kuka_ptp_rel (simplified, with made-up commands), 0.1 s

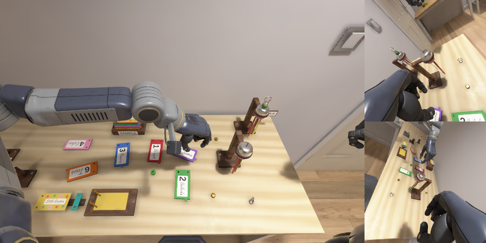R joints 96 81 -62 85 116 -106 -66, 329 -449 295, 0 0 -100, 42 91 0, 6, tips 18 32 106, 18 62 108, 7 43 74, -10 40 66, -21 39 60. L joints 28 95 -95 108 87 -47 9, 393 -43 207, 0 -1 -100, -30 95 -1, 20, tips 15 -22 124, 15 -71 125, 6 -43 74, -10 -40 66, -21 -39 59. Torso joints 559. Base. Head 0 49. Camera 111 -2 657, 65 0 -76, 0 -100 0

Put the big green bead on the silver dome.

R: PTP_REL {A1 -0.03, A2 0.07, A3 0.04, A4 -0.06, A5 0.05, A6 -0.04, A7 0.02}
R: GRIP(6.2)
L: PTP_REL {A1 3.93, A2 -1.99, A3 -2.11, A4 0.78, A5 0.26, A6 1.39, A7 -4.84}
L: GRIP(19.7)
